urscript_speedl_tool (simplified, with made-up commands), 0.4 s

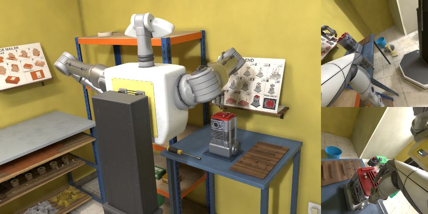R 291 561 1612, 2 100 -5, -3 -5 -100, 5, tips 17 36 122, 19 66 124, 7 48 77, -11 44 70. L -192 701 1605, 0 100 0, -93 0 36, 74, tips 9 10 133, 16 -112 134, 6 -47 81, -11 -43 72. Base. Camera 817, -2 31 95, 100 8 0

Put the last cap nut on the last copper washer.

right: speedl(in_tool([0.013, 0.008, -0.003, -0.04, -0.02, 0.35]), a=5)
right: rq_move(242)
right: set_thumb([0.000, 0.000, 0.000])
right: set_index([0.000, 0.000, 0.000])
right: set_middle([0.000, 0.000, 0.000])
right: set_ring([0.000, 0.000, 0.000])
left: speedl(in_tool([0.000, 0.000, 0.000, 0.00, 0.00, 0.00]), a=5)
left: rq_move(73)
left: set_thumb([0.000, 0.000, 0.000])
left: set_index([0.000, 0.000, 0.000])
left: set_middle([0.000, 0.000, 0.000])
left: set_ring([0.000, 0.000, 0.000])
set_base([0.000, 0.000, 0.000])
